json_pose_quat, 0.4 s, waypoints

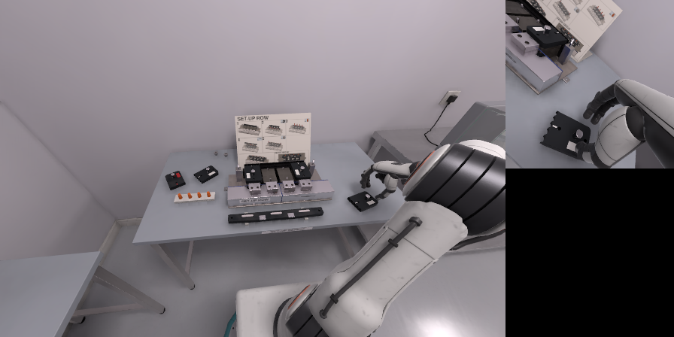R 479 -441 905, 0 -1 -100, 99 16 0, 49, tips 21 31 177, 33 102 178, 9 102 178, -14 57 94, -30 55 84. Base. Head -6 42. Camera 24 146 1501, 74 -8 -67, -10 -99 0
{"arm": {"position": [0.479, -0.441, 0.905], "rotation": [0.002, 0.647, 0.763, -0.002], "gripper": 0.049, "thumb": [0.021, 0.031, 0.177], "index": [0.033, 0.102, 0.178], "middle": [0.009, 0.102, 0.178], "ring": [-0.014, 0.057, 0.094], "little": [-0.030, 0.055, 0.084]}, "base": [0.000, 0.000, 0.000], "head": [-0.104, 0.733]}

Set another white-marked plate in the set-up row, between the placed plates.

{"arm": {"position": [0.480, -0.440, 0.893], "rotation": [0.002, 0.648, 0.762, -0.003], "gripper": 0.035, "thumb": [0.021, 0.041, 0.177], "index": [0.033, 0.093, 0.178], "middle": [0.009, 0.092, 0.178]}}
